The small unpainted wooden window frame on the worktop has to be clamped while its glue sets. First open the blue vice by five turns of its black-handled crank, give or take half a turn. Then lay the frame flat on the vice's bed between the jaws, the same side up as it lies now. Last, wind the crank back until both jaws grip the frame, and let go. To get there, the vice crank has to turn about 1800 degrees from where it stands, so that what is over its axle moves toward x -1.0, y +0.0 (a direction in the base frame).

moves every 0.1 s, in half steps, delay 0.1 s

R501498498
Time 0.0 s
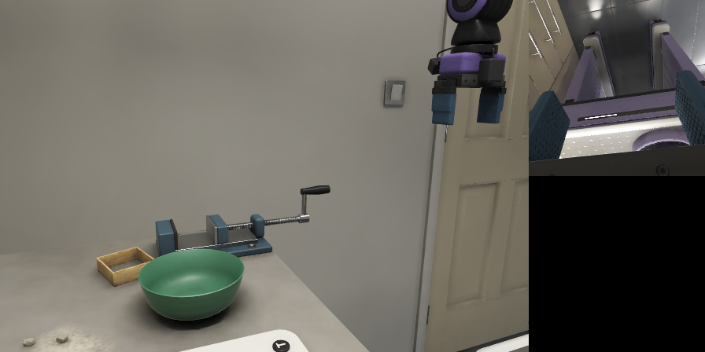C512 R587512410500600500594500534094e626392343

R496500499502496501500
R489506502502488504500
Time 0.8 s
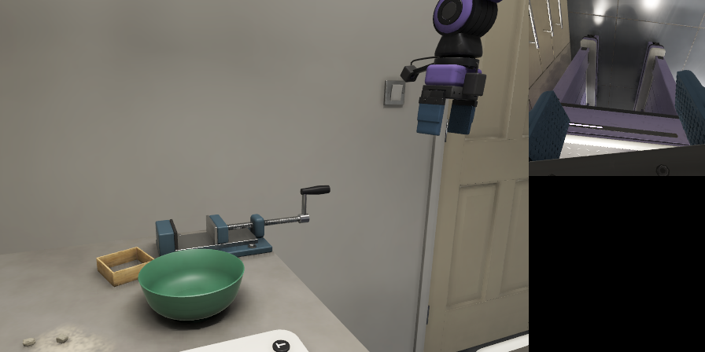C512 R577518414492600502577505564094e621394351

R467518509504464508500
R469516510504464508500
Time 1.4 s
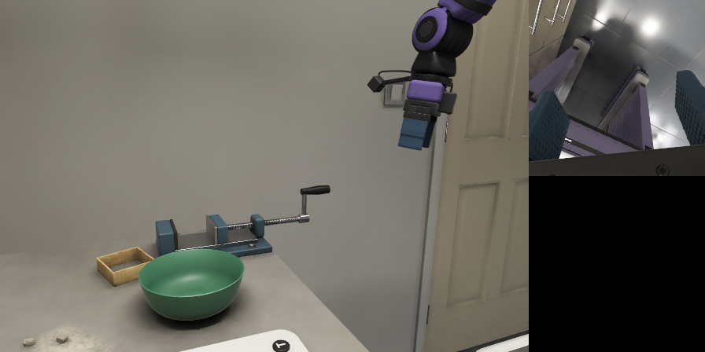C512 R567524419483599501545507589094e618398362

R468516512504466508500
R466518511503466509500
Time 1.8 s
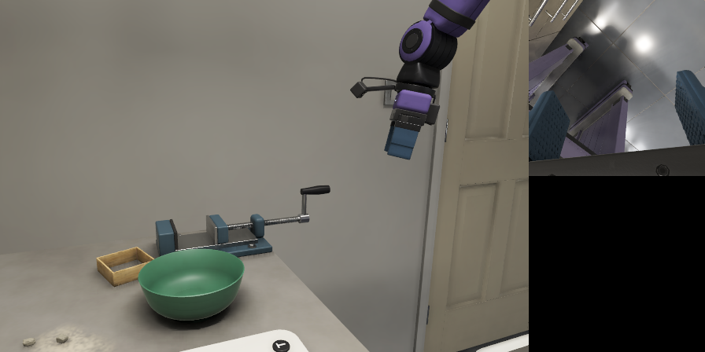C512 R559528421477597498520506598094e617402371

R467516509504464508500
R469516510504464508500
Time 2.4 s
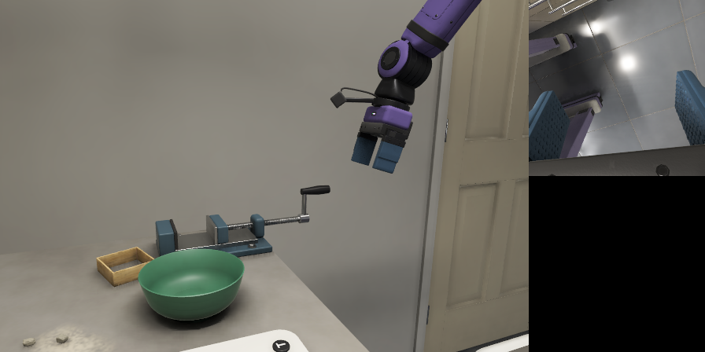C512 R549535425471595492480503598094e617410385

R478510507503476507500
R485508504504482505500
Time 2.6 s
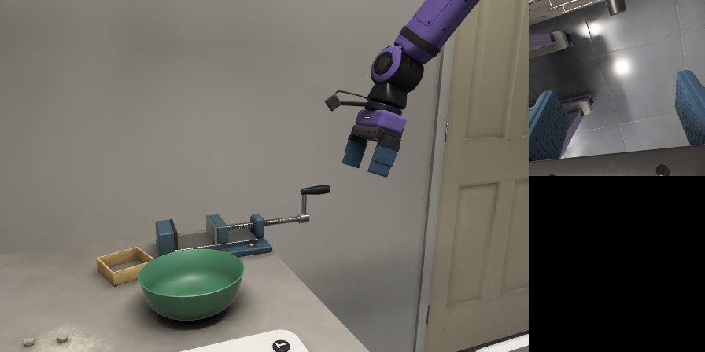C512 R547536426470595489471501596094e617412389

R490504500503488502500
hold
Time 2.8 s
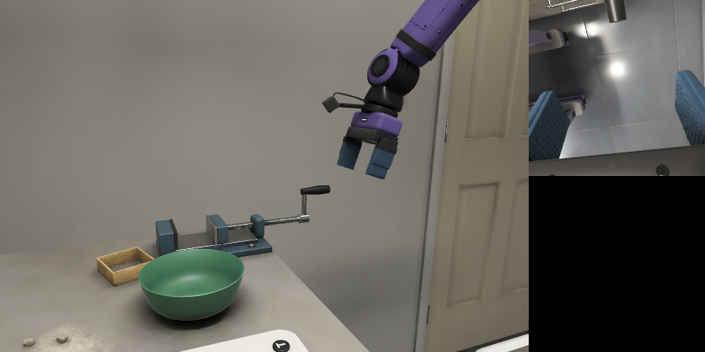C512 R545537427470595489466500594094e617413391

hold
hold
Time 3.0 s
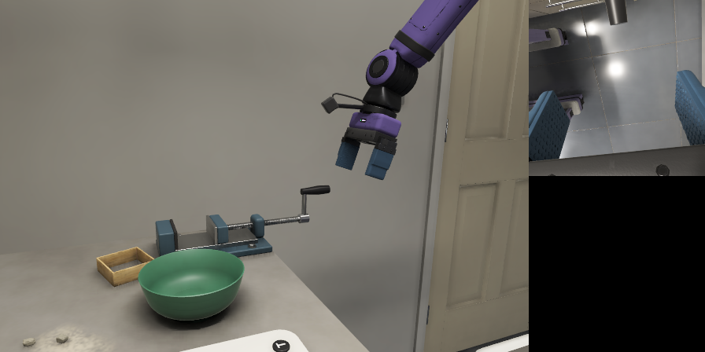C512 R545537427470595489466500594094e617413391

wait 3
R501496496
hold
hold
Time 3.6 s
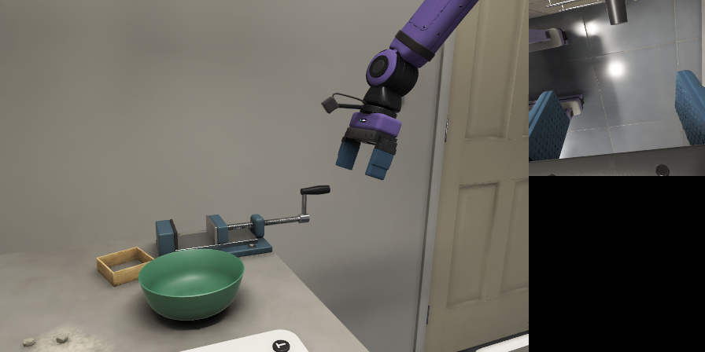C512 R545537427470595489466500594094e617413390

R498500499499500502460
R488506496497500508460
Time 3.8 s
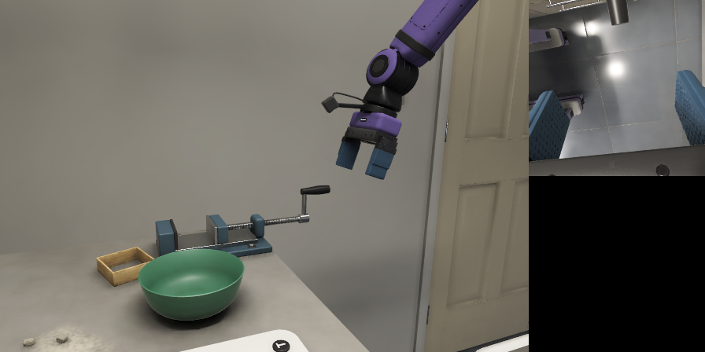C512 R545537427470595489466500594094e617413391

R476514496496500512460
R462522496493502517469
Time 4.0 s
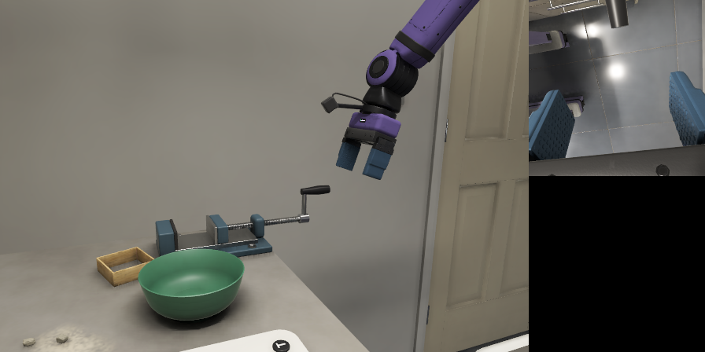C512 R543538426466593488466500594063e618415394

R448528491490502525500
R446530487489500526500
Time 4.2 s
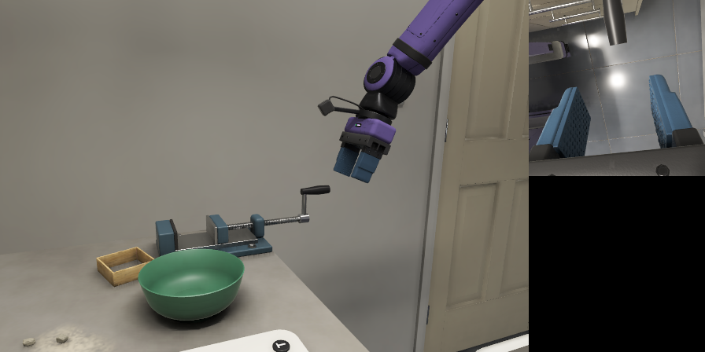C512 R538541426460590486467500594043e620420401

R447528485492500526500
R453524484491500523500
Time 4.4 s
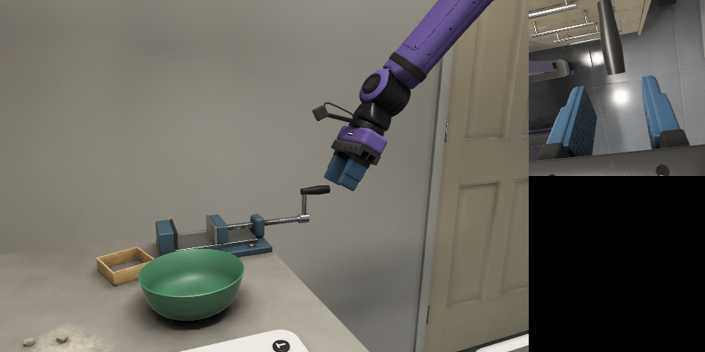C512 R532544425451585482466500594043e623427409

R463522484494500520500
R475516487494500515500
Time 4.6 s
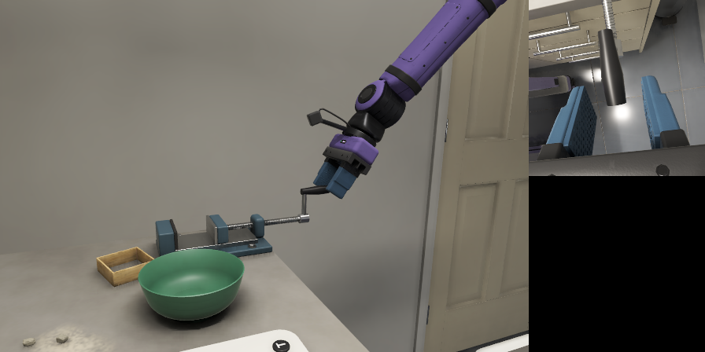C512 R528547423445581480466500594043e625434415

R482510490496500509500
hold
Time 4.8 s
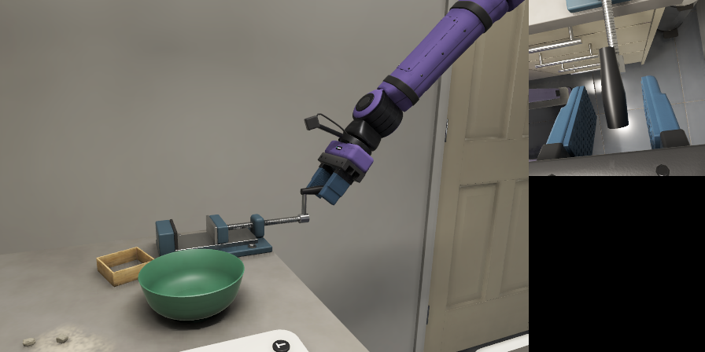C512 R525549422441578478466500594043e627438418

R498500496501500503500
R501498498
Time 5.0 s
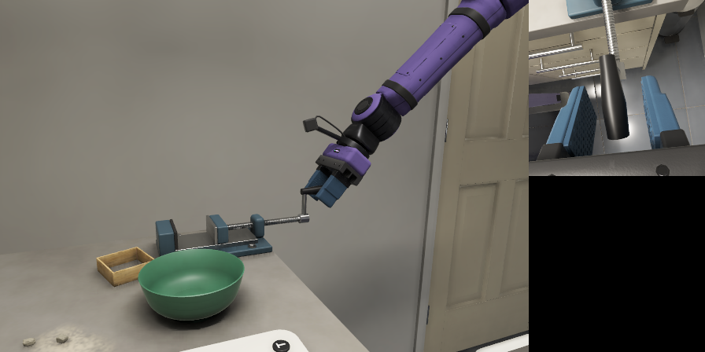C512 R524550422440577478466500594043e627438418

hold
R499498497500500500460
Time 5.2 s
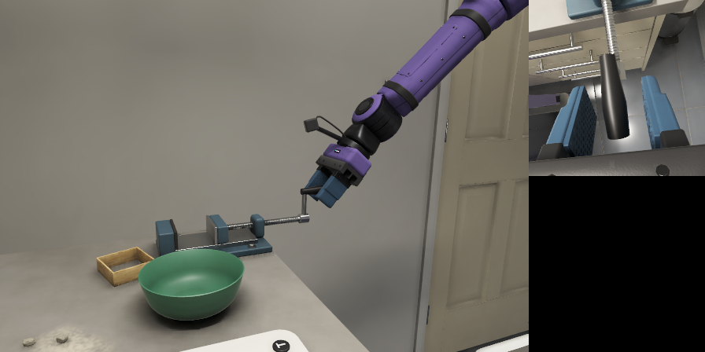C512 R524550422439577478466500594043e627439419

R499498497500500500460
R501498498500500500460
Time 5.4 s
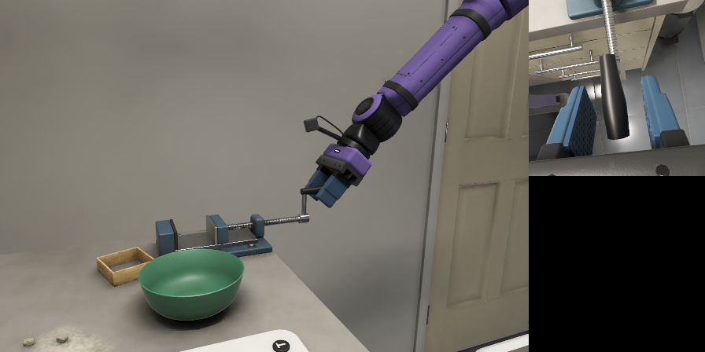C512 R524550422439576478466500594029e627439419

hold
hold
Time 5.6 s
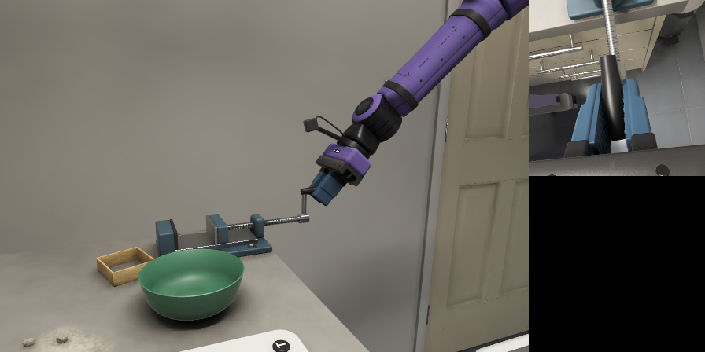C512 R524550422439576478466500594015e627439419

hold
R513506467500502500495
R525518439
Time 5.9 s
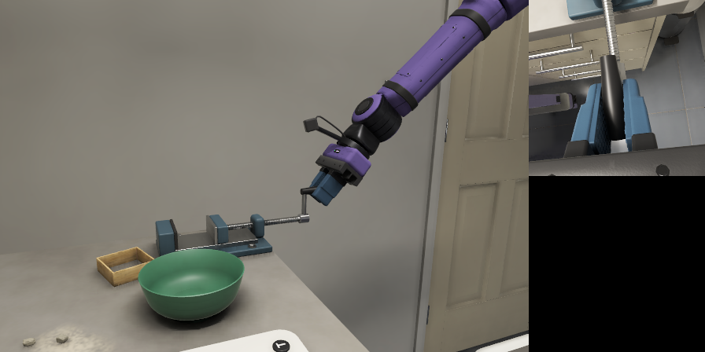C512 R524550422439576478466500594015e628438419

R528550432
R522582447
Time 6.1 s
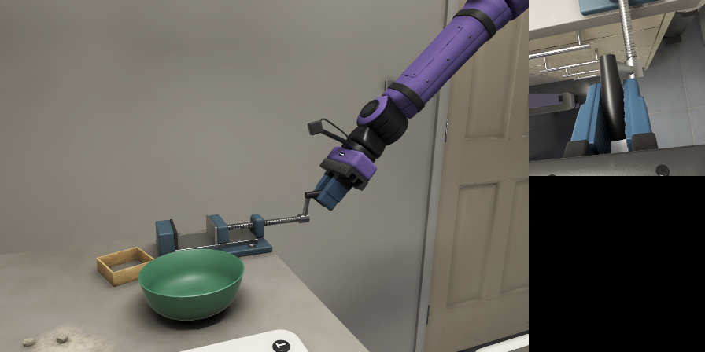C512 R527553414439577479466499594015e629441420

R507600483
R491600523
